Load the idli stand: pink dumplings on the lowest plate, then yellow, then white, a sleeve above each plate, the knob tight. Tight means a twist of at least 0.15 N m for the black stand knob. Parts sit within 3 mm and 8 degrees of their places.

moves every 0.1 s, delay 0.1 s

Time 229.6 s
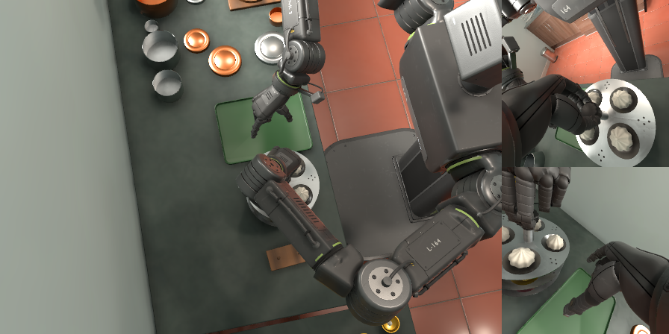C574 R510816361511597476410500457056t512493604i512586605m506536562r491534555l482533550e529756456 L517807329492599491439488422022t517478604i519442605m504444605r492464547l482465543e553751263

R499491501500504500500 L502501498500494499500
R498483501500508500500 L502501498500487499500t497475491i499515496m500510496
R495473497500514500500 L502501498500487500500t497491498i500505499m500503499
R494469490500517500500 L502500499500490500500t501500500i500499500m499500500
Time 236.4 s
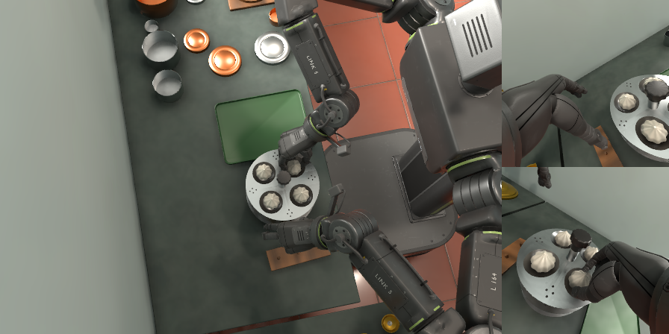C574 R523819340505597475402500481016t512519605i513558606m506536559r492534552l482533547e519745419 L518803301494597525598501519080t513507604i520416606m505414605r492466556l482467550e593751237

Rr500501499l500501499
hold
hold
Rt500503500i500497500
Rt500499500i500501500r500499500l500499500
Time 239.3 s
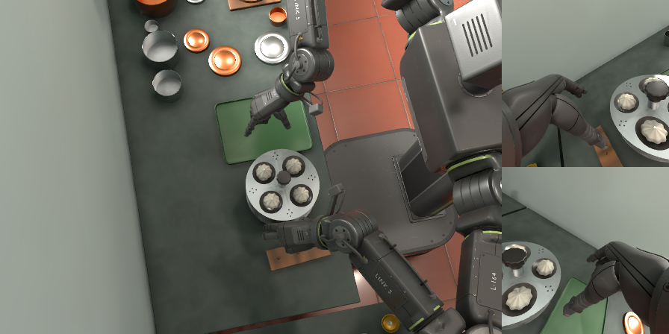C574 R508803356505597474402500481056t513493604i512586605m506536562r492533555l482533550e529738444 L518803301495597525598501519080t513507604i520416606m505414605r492466556l482467550e593751237

hold
hold
hold
hold
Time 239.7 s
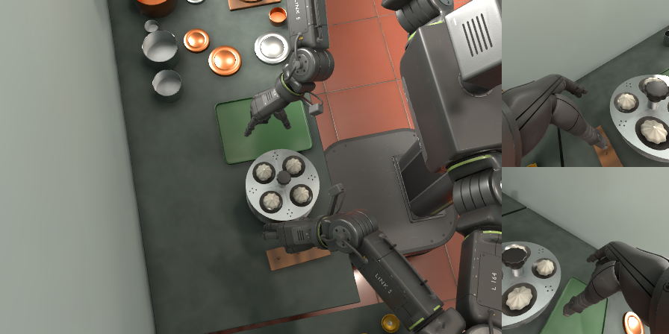C574 R508803356505597474402500481056t513493604i512586605m506536562r492533555l482533550e529738444 L518803301495597525598501519080t513507604i520416606m505414605r492466556l482467550e593751237

done
